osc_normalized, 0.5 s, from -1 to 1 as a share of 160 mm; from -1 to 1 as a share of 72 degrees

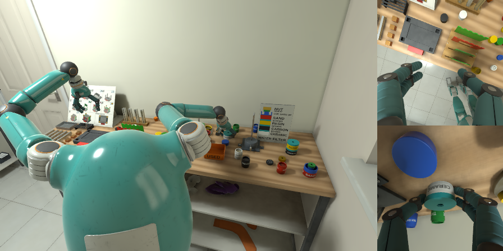R 505 -523 24, 35 -36 -86, 73 69 1, 51, tips 0 -34 145, 12 34 147, -12 34 147. L 546 245 284, 25 -5 -97, -16 -99 1, 70, tips 0 44 145, 12 -43 146, -12 -43 146. Base. Camera -528 -148 708, 87 -11 -49, -16 -99 -6

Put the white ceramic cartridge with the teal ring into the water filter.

[0.000, 0.000, 0.000, 0.000, 0.000, 0.000, 0.45, 0.000, 0.068, -0.021, 0.000, -0.043, -0.012, 0.000, -0.043, -0.012, 0.000, 0.000, 0.000, 0.000, 0.000, 0.000, -0.11, 0.000, 0.000, 0.000, 0.000, 0.000, 0.000, 0.000, 0.000, 0.000, 0.000, 0.000, 0.000]
